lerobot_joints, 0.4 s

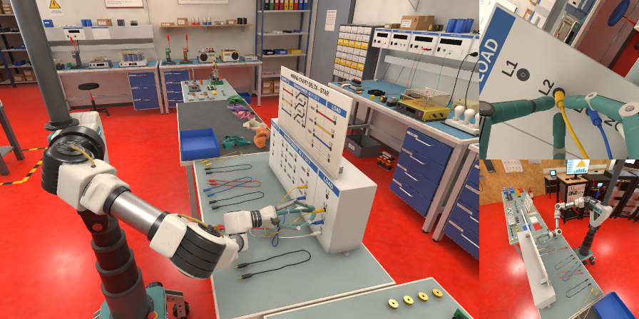R joints 71 42 -118 93 -36 -70 -48, 753 -190 966, 100 -5 -3, -3 1 -100, 13, tips 0 -12 200, 11 6 200, -11 7 200. Torso joints 393. Base. Camera 285 -882 1619, 24 85 -48, 96 -27 -1
{"j1.pos": 70.9, "j2.pos": 41.9, "j3.pos": -118.2, "j4.pos": 92.6, "j5.pos": -36.5, "j6.pos": -70.1, "j7.pos": -48.4, "grip.pos": 7, "thumb_x.pos": 0.0, "thumb_y.pos": -12.4, "thumb_z.pos": 199.6, "index_x.pos": 10.8, "index_y.pos": 6.4, "index_z.pos": 199.6, "middle_x.pos": -11.3, "middle_y.pos": 6.6, "middle_z.pos": 199.5, "t1.pos": 393.1, "forward.pos": 0.0, "left.pos": 0.0, "turn_left.pos": 0.0}

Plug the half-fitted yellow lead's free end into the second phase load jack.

{"j1.pos": 71.1, "j2.pos": 41.8, "j3.pos": -118.0, "j4.pos": 92.1, "j5.pos": -36.2, "j6.pos": -69.5, "j7.pos": -48.4, "grip.pos": 0, "thumb_x.pos": 0.0, "thumb_y.pos": -4.5, "thumb_z.pos": 199.6, "index_x.pos": 3.7, "index_y.pos": 2.3, "index_z.pos": 199.7, "middle_x.pos": -5.2, "middle_y.pos": 2.3, "middle_z.pos": 199.5, "t1.pos": 393.1, "forward.pos": 0.1, "left.pos": 0.1, "turn_left.pos": 0.0}
